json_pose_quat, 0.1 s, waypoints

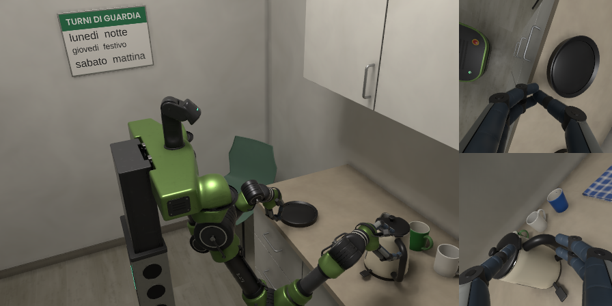R 647 -367 1118, 88 -9 -47, -36 -75 -55, 63, tips 0 -40 145, 12 39 147, -12 40 147. L 456 80 990, 32 12 -94, 91 23 34, 0, tips 0 5 144, 12 -3 146, -12 -3 146. Camera -196 -1128 2007, 31 83 -46, 93 -37 -5
{"right": {"position": [0.647, -0.367, 1.118], "rotation": [0.145, -0.795, 0.319, -0.496], "gripper": 0.063, "thumb": [0.000, -0.040, 0.145], "index": [0.012, 0.039, 0.147], "middle": [-0.012, 0.040, 0.147]}, "left": {"position": [0.456, 0.080, 0.990], "rotation": [0.089, 0.602, 0.779, 0.149], "gripper": 0.000, "thumb": [0.000, 0.005, 0.144], "index": [0.012, -0.003, 0.146], "middle": [-0.012, -0.003, 0.146]}}

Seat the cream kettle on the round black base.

{"right": {"position": [0.632, -0.374, 1.091], "rotation": [0.139, -0.764, 0.294, -0.557], "middle": [-0.012, 0.039, 0.147]}, "left": {"rotation": [0.087, 0.602, 0.780, 0.149], "thumb": [0.000, 0.004, 0.144], "index": [0.012, -0.003, 0.145], "middle": [-0.012, -0.003, 0.145]}}
